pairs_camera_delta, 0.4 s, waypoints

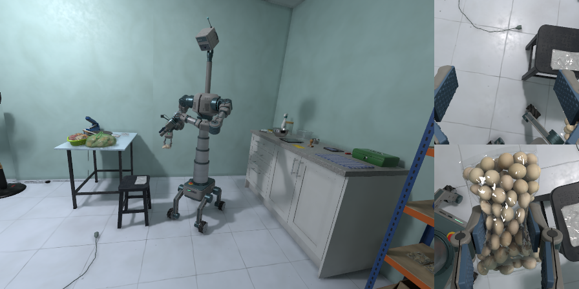R -470 13 1706, -4 95 -31, -100 -7 -7, 41. L -465 -82 1473, -70 71 -7, -35 -25 90, 96. Base. Camera 584, 9 -96 -25

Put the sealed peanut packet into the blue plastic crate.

R: position x=+2 y=+0 z=-1 rotation rx=+0.1 ry=+0.0 rz=+0.1 | L: position x=+2 y=+0 z=-1 rotation rx=+0.1 ry=+0.0 rz=+0.1 | base forward=+78 left=+19 turn_left=+8.9
